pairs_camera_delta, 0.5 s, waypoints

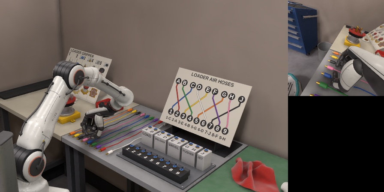R -277 211 1855, -26 96 10, -72 -26 64, 8, tips 24 46 155, 25 88 157, 9 62 105, -14 57 94, -30 55 85. Base. Camera 890, 2 -93 -36

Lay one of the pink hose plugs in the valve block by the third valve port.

position x=+0 y=+16 z=+6 rotation rx=+0.1 ry=+0.0 rz=-0.1 grip=+1 thumb thumb_x=+0 thumb_y=+0 thumb_z=+0 index index_x=+0 index_y=+0 index_z=+0 middle middle_x=+0 middle_y=+0 middle_z=+1 ring ring_x=-1 ring_y=+0 ring_z=+0 little little_x=+0 little_y=+0 little_z=+0 | base forward=+0 left=+0 turn_left=+0.0
